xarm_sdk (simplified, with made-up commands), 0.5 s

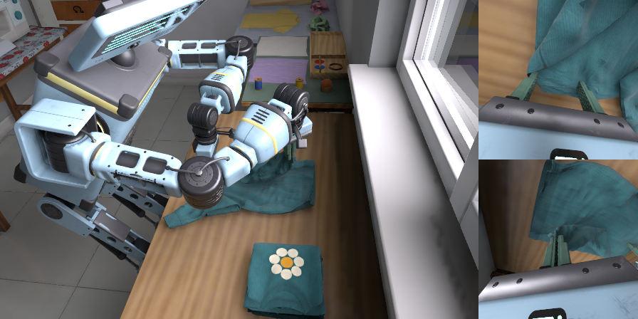R 594 -31 122, 1 19 -98, -83 -55 -11, 2. L 339 12 15, 1 2 -100, -1 -100 -2, 76. Base. Camera 605 -885 798, -15 76 -63, 99 14 -6
right.set_servo_cartesian([593.6, -30.9, 121.6, -173.5, 8.7, -55.1])
right.set_gripper_position(19)
left.set_servo_cartesian([338.7, 12.1, 15.2, -178.8, -0.4, -0.8])
left.set_gripper_position(584)
base.move(0.0, 0.0, 0.0)

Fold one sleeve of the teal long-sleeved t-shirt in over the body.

right.set_servo_cartesian([615.3, -0.6, 85.0, -178.2, 4.8, -71.7])
right.set_gripper_position(8)
left.set_servo_cartesian([338.9, 12.9, 14.0, -178.4, -0.4, -0.8])
left.set_gripper_position(583)
base.move(0.2, 0.0, 0.0)
